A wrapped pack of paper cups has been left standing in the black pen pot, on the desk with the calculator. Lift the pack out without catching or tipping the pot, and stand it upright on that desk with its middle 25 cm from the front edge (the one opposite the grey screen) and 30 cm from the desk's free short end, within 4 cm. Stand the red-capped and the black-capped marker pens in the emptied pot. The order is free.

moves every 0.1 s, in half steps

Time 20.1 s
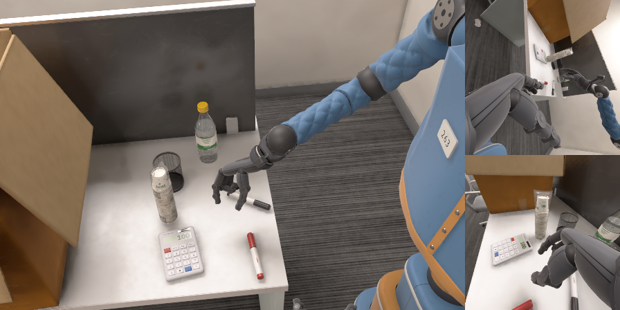C544 R487726440482586452413509549025t517517624i526574625m506544575r487540567e583672493 L537725365528489595585457470096t517513622i529394624m506393625r482393621e614687316

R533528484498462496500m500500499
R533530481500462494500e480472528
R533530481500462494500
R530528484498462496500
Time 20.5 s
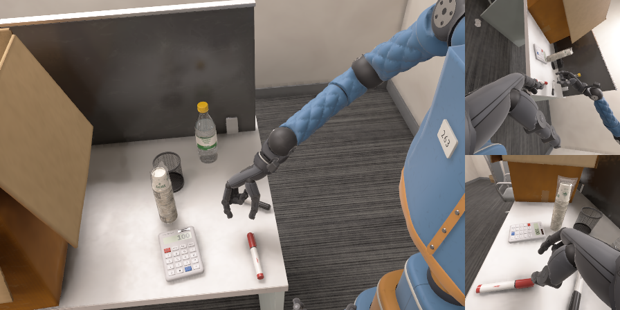C544 R495733436499586449403512522025t517517624i526574625m506544575r487540567e580667499 L537725365528489595585457470096t517513622i529394624m506393625r482393621e614687316

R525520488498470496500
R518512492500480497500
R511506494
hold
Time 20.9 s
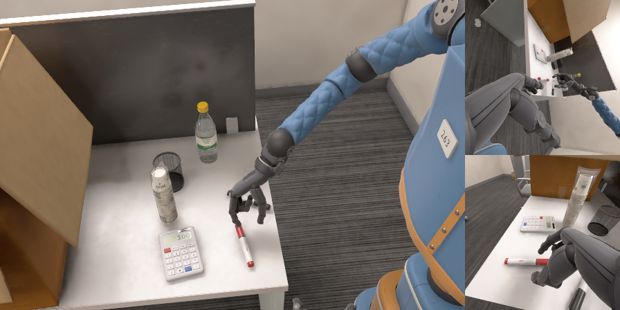C544 R499737434509586450401514506025t517517624i526575625m506544575r487540567e577664501 L537725365528489595585457470096t517513622i529394624m506393625r482393621e614687316

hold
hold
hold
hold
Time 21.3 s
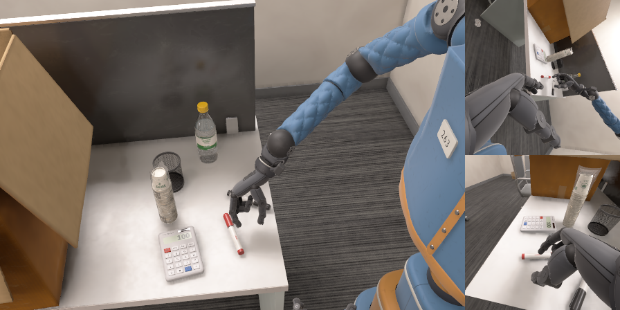C544 R499737434509586449401514506025t517517624i526575625m506544575r487540567e577664501 L537725365528489595585457470096t517513622i529394624m506393625r482393621e614687316

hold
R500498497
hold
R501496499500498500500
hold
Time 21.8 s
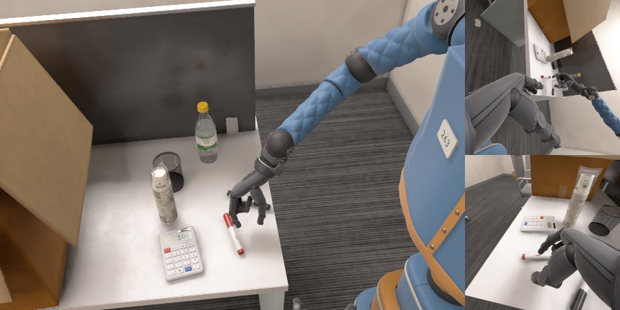C544 R499737434510586450401514505025t517517624i526575625m506544575r487540567e576664501 L537725365528489595585457470096t517513622i529394623m506393625r482393621e614687316

R500498503
R495506506
R485512513500496500500
R470512527500490500500
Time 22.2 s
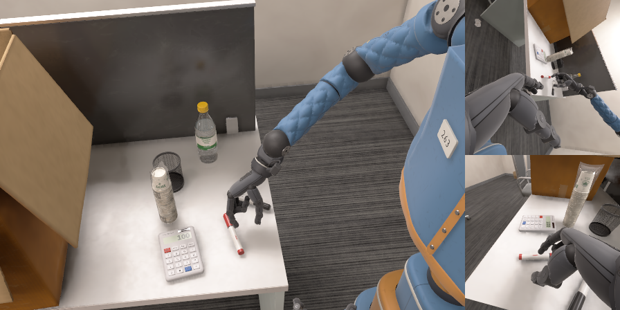C544 R496739436511586450401515503025t517517624i526574625m506544575r487540567e574663500 L537725365528489595585457470096t517513622i529394623m506393625r482393621e614687316

R454506545499488501500
R447506552499488501500e458482484
R449516551501488501500e464502465
R459524533501488501500
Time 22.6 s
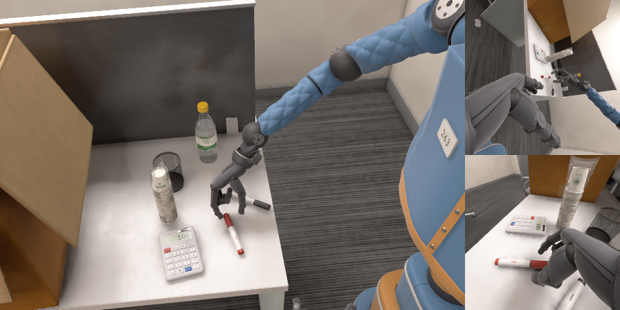C544 R485743447515586451401514494025t517517624i526575625m506544575r487540567e565659497 L537725365528489595585457470096t517513622i529394623m506393625r482393621e613686316

R478530512500492500500
R496532499500496500500
R503524494
R504512496
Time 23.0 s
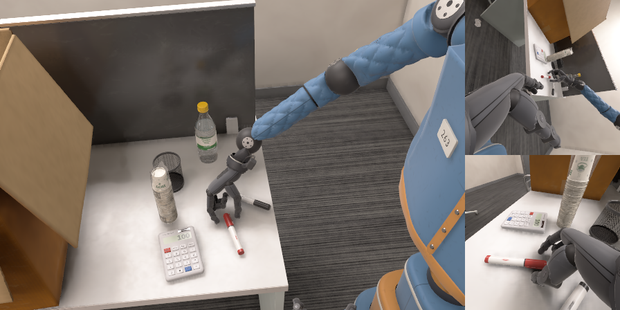C544 R483748447517585451401514491025t517517624i526575625m506544575r487540567e562663488 L537725365528489595585457470096t517513622i529394624m506393625r482393621e614686316

hold
R503500500
hold
Ri500501500
Rt500504500i500495500
Rt500505500i500494500
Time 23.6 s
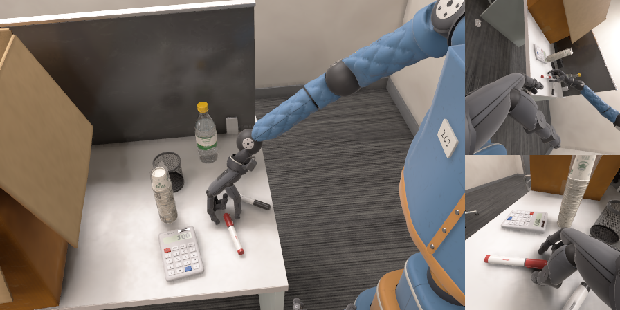C544 R483749447516586451401514491023t517519624i526573625m506544575r487540567e562664487 L537725365528489595585457470096t517513622i529394624m506393625r482393621e614686316

Rt500505500
Rt500505500i500493500
Rt500505500i500493500
Rt500505500i500493500
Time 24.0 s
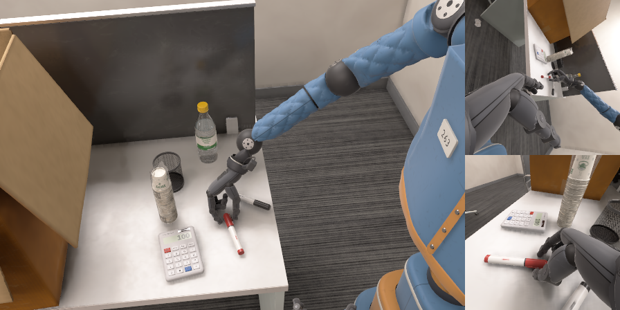C544 R483749447516586451401514491013t517525624i525565625m506544575r487540567e562664487 L537725365528489595585457470096t517513622i529394624m506393625r482393621e614686316

Rt500505500i500493500
Rt500505500i500493500
Rt500505500i500493500
Rt500504499i499494498r500500499
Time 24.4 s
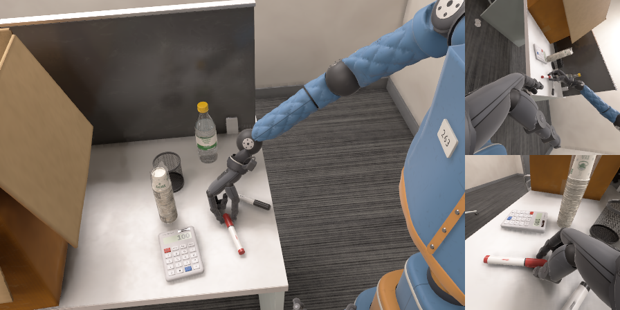C544 R483749447516586451401514491007t517528624i525560626m506544575r487540567e562664487 L537725365528489595585457470096t517513622i529394624m506393625r482393621e614686316

Rt501511497i499488495m500500498r500500497
Rt502517494i499483492m500500497
R501494499t502515495i499487494m500500497r500500497
R500482500t502509497i499492497m500500497r500500497
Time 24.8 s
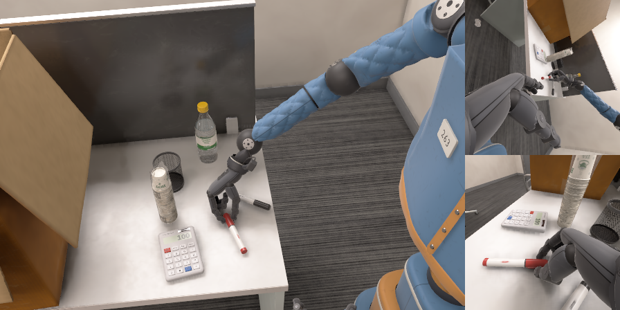C544 R484749447517586451401514491006t515529623i525558625m506544572r487540564e562664488 L537725365528489595585457470096t517513622i529394624m506393625r482393621e614686316

R496466502503500503500t503508498i500494498m500500497r500500497
R494448503512500508500i499493498m500500497r500500497
R495436506519498512500m500500497r500500497
R495434506522498515500t502510498i499490497m500500497e494450551
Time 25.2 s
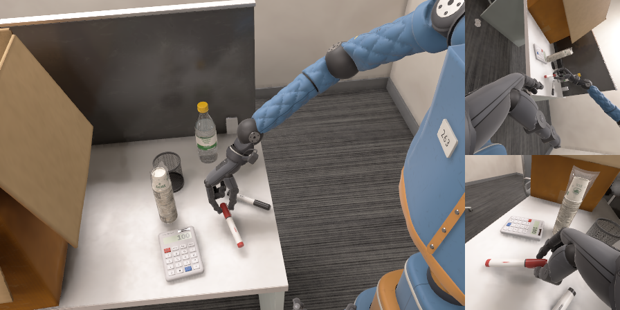C544 R482738448511591461401508491007t516528623i525559625m506544568r487540560e563657497 L537725365528489595585457470096t517513622i529394624m506393625r482393621e614686316

R493436505523498516500t503512497i499488495m500500497r500501497
R492436506528498517500t503514497i499486495m500500497
R489436509532498518500t503516496i499485494
R491440510532498521500t504518495i499484493m500501498r500501499
